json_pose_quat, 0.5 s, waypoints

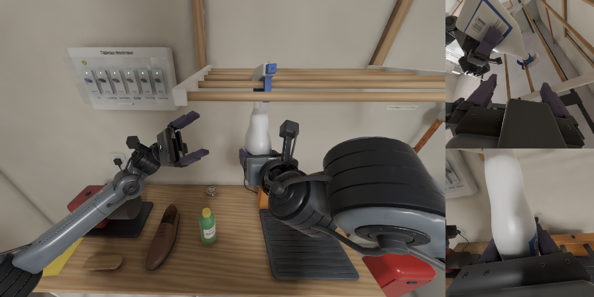R 593 -14 523, 93 26 -27, 27 -96 0, 60. L 577 135 579, -2 -84 54, 69 38 62, 94. Base. Head 10 32. Camera 248 15 751, 84 14 -53, 17 -99 0
{"right": {"position": [0.593, -0.014, 0.523], "rotation": [0.080, -0.791, -0.109, -0.597], "gripper": 0.060}, "left": {"position": [0.577, 0.135, 0.579], "rotation": [0.814, 0.448, 0.169, -0.329], "gripper": 0.094}, "base": [0.000, 0.000, 0.000], "head": [0.168, 0.558]}

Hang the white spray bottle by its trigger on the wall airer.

{"right": {"position": [0.591, -0.014, 0.521], "rotation": [0.079, -0.792, -0.110, -0.595], "gripper": 0.084}, "left": {"position": [0.577, 0.136, 0.580], "rotation": [0.815, 0.450, 0.168, -0.325]}, "head": [0.161, 0.567]}
